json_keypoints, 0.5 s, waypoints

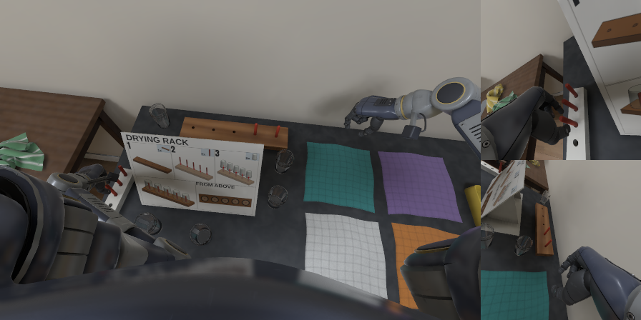R 494 -301 252, 0 -1 -100, 57 82 0, 14, tips 15 26 124, 15 68 126, 6 44 74, -10 40 66, -21 39 59. L 288 481 97, -12 3 -99, -90 -43 10, 13, tips 15 -27 124, 15 -66 125, 6 -44 74, -10 -40 66, -22 -39 60. Base. Head 6 64. Camera 94 5 800, 43 4 -90, 10 -99 0
{"right": {"points": [493.4, -300.0, 371.9, 484.0, -314.9, 252.0, 503.4, -286.7, 251.9], "thumb": [14.7, 26.4, 124.4], "index": [14.8, 67.7, 125.8], "middle": [6.5, 43.8, 74.1], "ring": [-9.6, 40.0, 65.7], "little": [-21.0, 39.2, 59.3]}, "left": {"points": [302.5, 476.9, 215.9, 272.8, 474.0, 98.5, 302.3, 488.1, 95.3], "thumb": [15.2, -27.2, 124.4], "index": [15.3, -66.2, 125.3], "middle": [6.5, -44.0, 74.0], "ring": [-10.3, -40.3, 66.4], "little": [-21.8, -38.8, 59.8]}, "base": [0.0, 0.0, 0.000], "head": [0.101, 1.120]}

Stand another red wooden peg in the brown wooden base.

{"right": {"points": [493.5, -299.4, 372.1, 484.1, -314.3, 252.2, 503.5, -286.0, 252.1], "thumb": [14.8, 25.9, 124.5], "index": [14.7, 67.5, 125.7], "middle": [6.4, 43.9, 74.3], "ring": [-9.7, 39.9, 65.7], "little": [-21.6, 39.0, 59.4]}, "left": {"points": [302.1, 476.3, 215.7, 279.2, 476.3, 97.5, 297.3, 484.8, 95.7], "thumb": [15.2, -35.7, 124.5], "index": [16.4, -57.3, 125.4], "middle": [6.4, -44.1, 73.4], "ring": [-10.3, -40.4, 66.4], "little": [-21.5, -38.8, 59.7]}, "base": [-0.2, 0.2, 0.000], "head": [0.101, 1.104]}
